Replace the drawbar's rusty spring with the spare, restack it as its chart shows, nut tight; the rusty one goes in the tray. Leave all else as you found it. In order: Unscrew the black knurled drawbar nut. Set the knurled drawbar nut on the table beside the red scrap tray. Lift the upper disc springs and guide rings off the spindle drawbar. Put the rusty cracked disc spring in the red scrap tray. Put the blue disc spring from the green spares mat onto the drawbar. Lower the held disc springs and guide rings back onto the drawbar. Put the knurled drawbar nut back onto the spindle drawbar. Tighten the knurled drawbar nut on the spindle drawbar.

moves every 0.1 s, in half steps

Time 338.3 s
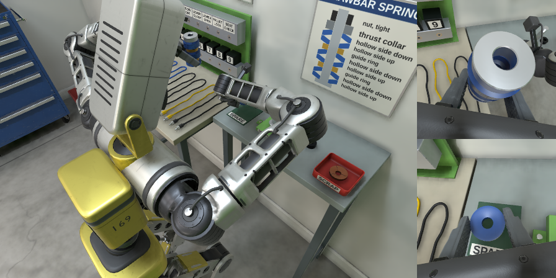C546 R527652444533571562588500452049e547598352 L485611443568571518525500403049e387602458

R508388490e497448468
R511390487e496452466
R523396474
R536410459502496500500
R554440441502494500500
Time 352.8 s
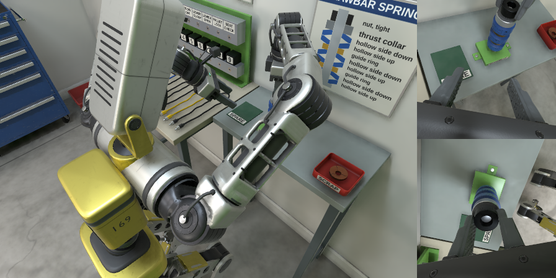C546 R549631417500600500455500411033e541581345 L513633417570570509512500401066e421591460

R498502502500618500500
R498502502500620500500e480480504
R498502502500612500500
R498502502500570500500
R498502502500526500500
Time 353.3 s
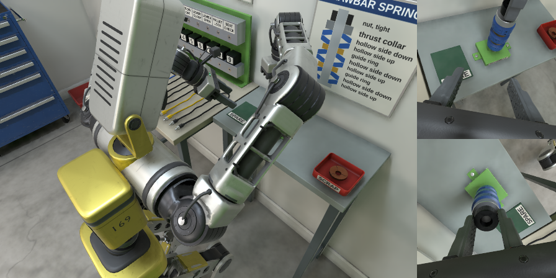C546 R549631417500600500403500475033e537577346 L513633417570570509512500401066e421591460

hold
hold
R498502502500450500513
R498502502500400500500
R502502500500380500500
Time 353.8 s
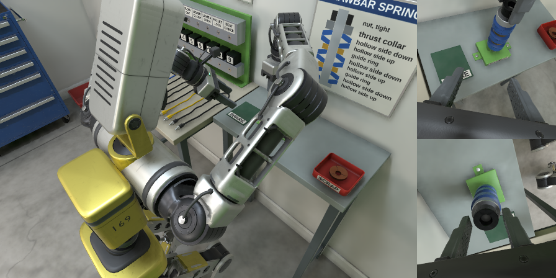C546 R549632417500600500424500435046e539579346 L513633418570570509512500401066e421591460

R502500498500380500500 L500500500
R500500498500380500500
R500500500500380500500e510514500
R500500500500380500500
R500498500500380500500
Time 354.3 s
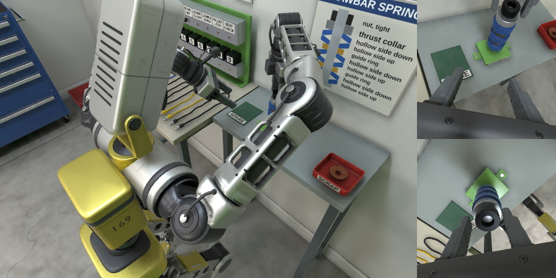C546 R549632417500600500524500403046e542583345 L513633418571570509512500401066e421591460

R502500500500380500500
R502500500500380500500
R500500500500378500500
R500500500500378500500
R500500500500380500500e506510501
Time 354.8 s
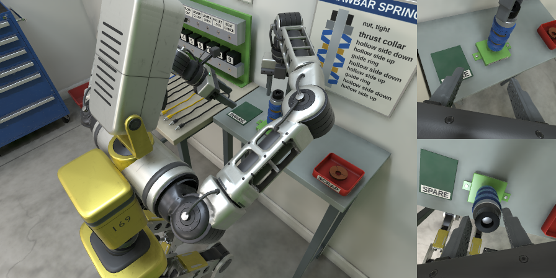C546 R549632417500600500598500479046e546588346 L513633418571570509512500401066e421591460

R500500500500380500500
R500500500500380500500
R500500500500380502500
R500500500500380500500
R500500500500380500500
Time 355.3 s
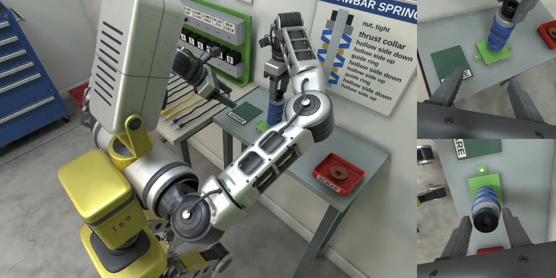C546 R549632417500600500563500578046e547592346 L513633418570570509512500401066e421591460

R500500500500380500500e502508502
R500500500500380500500
R500500500500380500500
R500500500500380500500
R500500500500380500500
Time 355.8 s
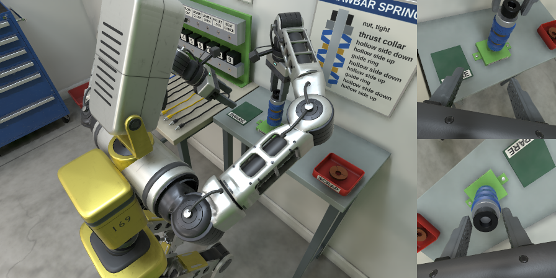C546 R549632417500600500459500591046e548595347 L513633418570570509512500401066e421591460

R500500500500380500500
R500500500500380500500
R500500500500388500500e500504502
R500500500500428500500
R500500500500472500500
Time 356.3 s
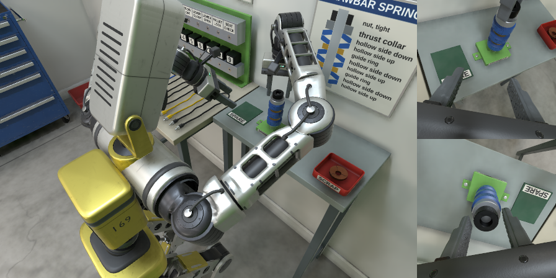C546 R549631417500600500404500527046e549596347 L513633418570570509512500401066e421591460

hold
R500500500
R500500500500510500460
R500500500500550500460
R500500500500594500460
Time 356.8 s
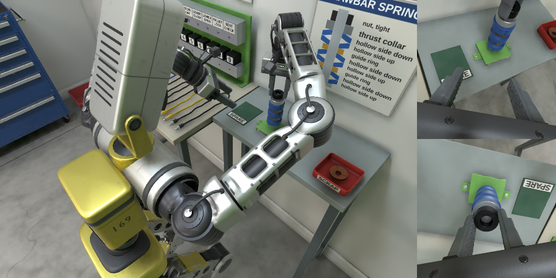C546 R549632417500600500413500549033e549596347 L513633418570570509512500401066e421591460

R498500500500616500490
R498500500500620500490
R498500500500622500490
R498500500500622500500e495484497
R498500500500620500500
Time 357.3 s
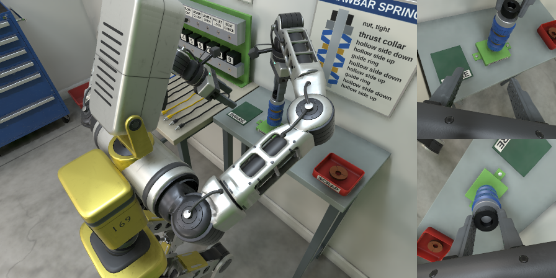C546 R549632417500600500505500600033e548594346 L513633418570570509512500401066e421591460

R498500502500620500500
R498500502500622500500
R497500503500622500500
R498500502500620500500
R498500502500620502500e492482500
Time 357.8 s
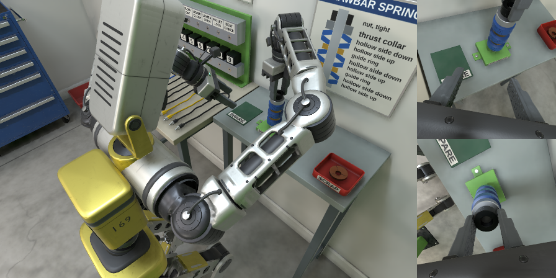C546 R549632416500600500592500540033e547591346 L513633417570570509512500401066e421591460

R499500504500622500500
R499500504500622500500
R499500504500620500500
R499500504502620500500
R501500504502622500500
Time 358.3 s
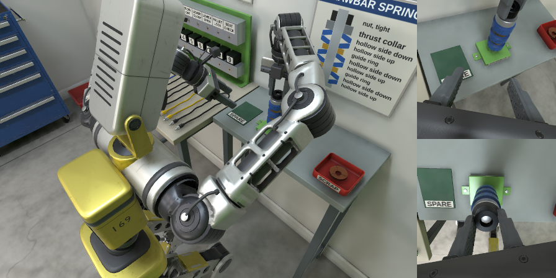C546 R549632416500600500576500435033e545587345 L513633417570570509512500401066e421591460

R501500504502622500500e487480499
R501500504502622500500
R501500504500622500500
R501500504500620500500
R500500502500620500500
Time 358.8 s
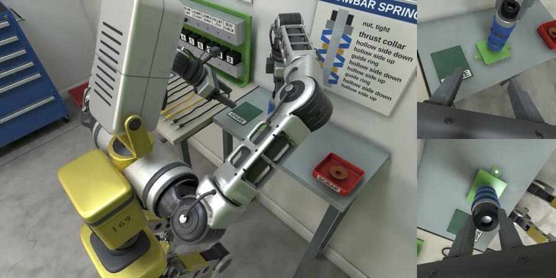C546 R549632417499600500475500403033e542583345 L513633418570570509512500401066e421591460

R500500502500622500500
R500500502500622500500e480478500
R500500502500620500500
R500500502500612500500
R500500500500572500500
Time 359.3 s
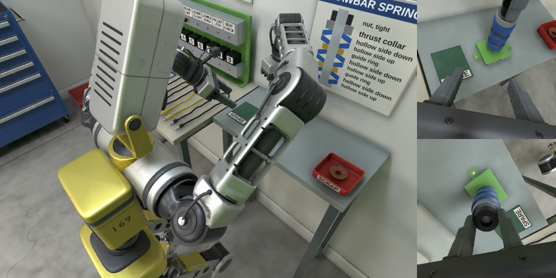C546 R549632417500600500404500473033e538578345 L513633418570570509512500401066e421591460

R500498500500528500500
hold
hold
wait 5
R500496500500450500513
R500496500500400500500
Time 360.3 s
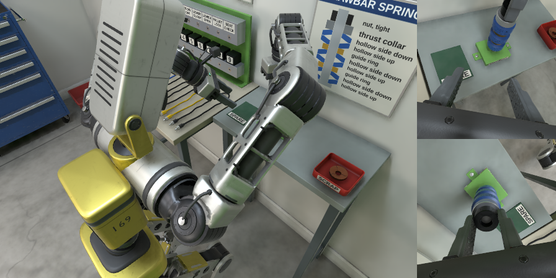C546 R549632417499600500406500466042e538578345 L513633418570570509512500401066e421591460

R500498500500380498500
R500502500500380498500
R500502498500380500500
R500500500500380500500
R500502500500378500500
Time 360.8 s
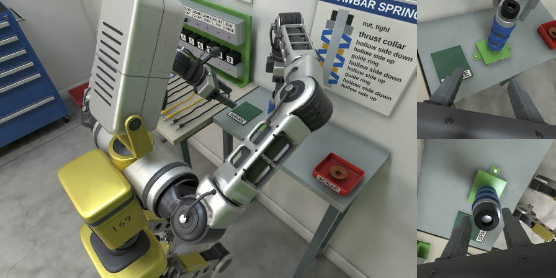C546 R549631417500600500489500401046e542583345 L513633418570570509512500401066e421591460

R500502500500378500500e509512502
R500500500500380500500
R500500500500380500500
R500500500500380500500
R500500500500380500500
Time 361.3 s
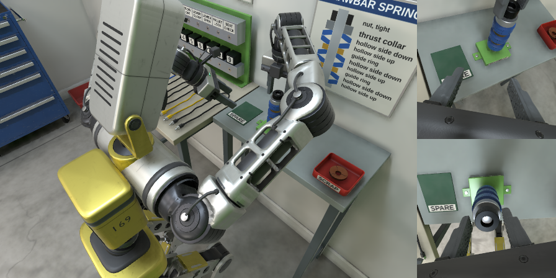C546 R549632417500600500584500446046e545587346 L513633418570570509512500401066e421591460

R498500500500378500500
R500500500500378500500
R500500500500380500500
R500500500500380500500e504508499
R500502500500380500500
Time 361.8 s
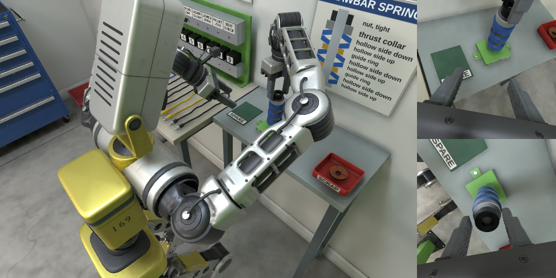C546 R549632417500600500586500552046e547591346 L513633418570570509512500401066e421591460

R500500500500380500500
R500500500500380500500
R502500500500378500500
R500500500500378500500
R500500500500380500500
